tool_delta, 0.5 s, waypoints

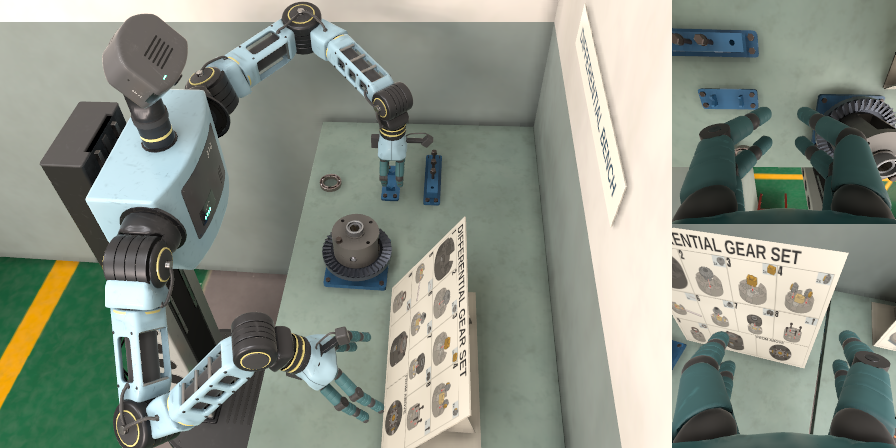R -35 963 507, 71 70 9, 12 0 -99, 112, tips 18 -66 131, 19 65 131, -19 65 132, -19 -66 131. L 48 1070 1088, -1 100 -1, -13 -1 -99, 26, tips 19 21 131, 19 -21 131, -19 -21 131, -19 21 131. Base. Camera 1223, -6 75 66, 100 8 0

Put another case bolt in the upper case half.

R500500500500500500499t500500500i500500500m500500500r500500500 L576391558501501449500i500500500m500500500r500500500 B500500500
